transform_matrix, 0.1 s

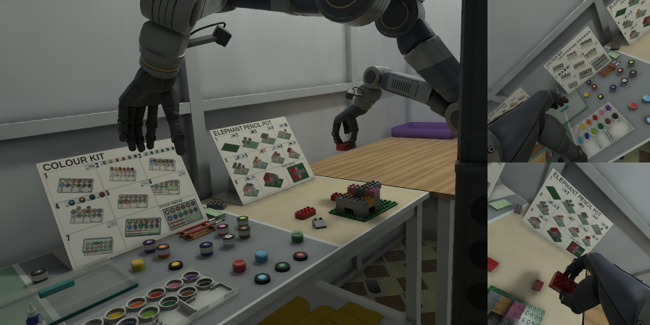R 273 -352 198, 0 -1 -100, 94 -35 1, 26, tips 15 27 124, 24 68 125, 7 68 125, -10 42 56, -22 42 51. L 363 399 330, 0 0 -100, -95 30 0, 96, tips 15 12 123, 21 -106 124, 4 -106 125, -13 -107 122, -28 -104 102. Base. Camera -95 856 422, 53 -82 -21, -85 -52 -9
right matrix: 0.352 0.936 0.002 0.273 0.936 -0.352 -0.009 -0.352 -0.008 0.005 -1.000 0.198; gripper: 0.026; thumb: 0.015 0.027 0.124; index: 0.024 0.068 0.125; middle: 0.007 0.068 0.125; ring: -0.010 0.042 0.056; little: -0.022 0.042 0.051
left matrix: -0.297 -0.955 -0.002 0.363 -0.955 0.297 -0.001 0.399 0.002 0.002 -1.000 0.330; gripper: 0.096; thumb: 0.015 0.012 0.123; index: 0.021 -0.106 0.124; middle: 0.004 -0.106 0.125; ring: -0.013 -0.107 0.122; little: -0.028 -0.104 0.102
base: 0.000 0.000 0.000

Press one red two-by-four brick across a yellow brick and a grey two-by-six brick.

right matrix: 0.327 0.945 -0.004 0.261 0.945 -0.327 -0.003 -0.301 -0.004 -0.003 -1.000 0.199; gripper: 0.010; thumb: 0.018 0.053 0.115; index: 0.022 0.054 0.121; middle: 0.006 0.055 0.120; ring: -0.010 0.043 0.056; little: -0.021 0.041 0.052
left matrix: -0.297 -0.955 -0.002 0.362 -0.955 0.297 -0.002 0.400 0.002 0.002 -1.000 0.330
